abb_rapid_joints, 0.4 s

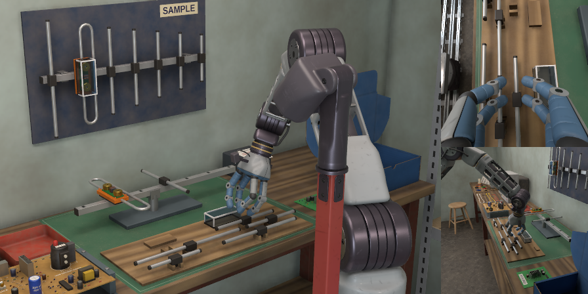R joints 26 41 92 27 60 -40, 863 -158 74, 1 43 -90, 100 -3 0, 24, tips 18 -20 146, 18 20 147, -18 20 146, -18 -20 147. Torso joints 318. Base. Camera -452 968 806, 74 -60 -31, -63 -78 0
MoveAbsJ [25.7,41.4,91.9,26.6,60.5,-39.7], vmax, fine, tool0;
g_MoveTo 24.3;
Set_thumb [18.4,-20.3,146.4];
Set_index [18.4,20.0,146.7];
Set_middle [-18.4,20.4,146.4];
Set_ring [-18.4,-20.2,146.5];
Set_torso [318.4];
Set_base [0.0,0.0,0.0];

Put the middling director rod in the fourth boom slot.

MoveAbsJ [25.9,44.5,90.8,26.9,58.9,-41.3], vmax, fine, tool0;
Set_thumb [18.4,-20.0,146.4];
Set_index [18.4,19.9,146.6];
Set_middle [-18.4,19.9,146.5];
Set_ring [-18.4,-19.8,146.5];
